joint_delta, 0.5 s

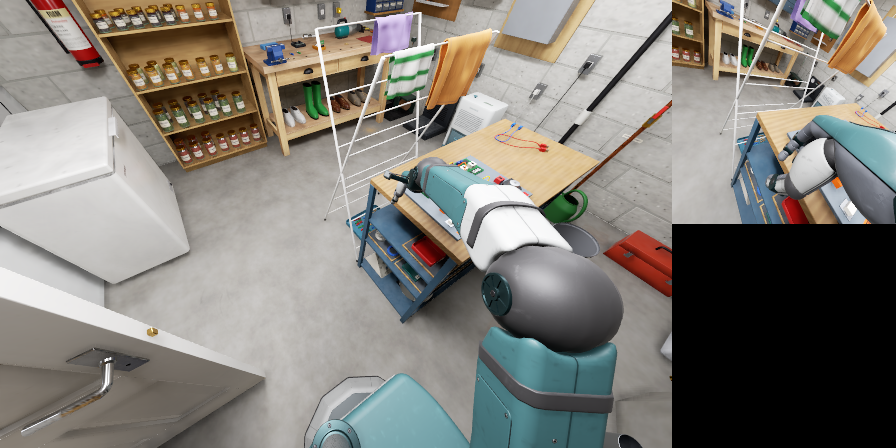R joints -55 38 78 27 24, 435 588 143, -17 18 -97, 81 59 -3, 14, tips 15 27 125, 15 67 126, 6 44 74. Torso joints 579. Base. Head 58 52. Camera -21 237 684, 33 52 -79, 85 -53 0

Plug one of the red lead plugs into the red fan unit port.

R501501498501500501t501500500i500500500m500500500 B538500500 E499500
